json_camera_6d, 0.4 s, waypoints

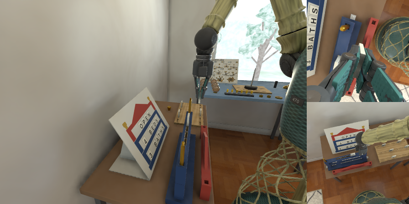R 217 -41 676, 4 92 40, 96 8 -27, 7. Camera 515, -2 -92 -39
{"arm": {"position": [0.217, -0.041, 0.676], "rotation": [0.279, -0.392, 0.877, 0.960, 0.080, -0.270], "gripper": 0.007}}

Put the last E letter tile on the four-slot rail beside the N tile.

{"arm": {"position": [0.160, 0.001, 0.605], "rotation": [0.279, -0.382, 0.881, 0.960, 0.078, -0.270], "gripper": 0.000}}
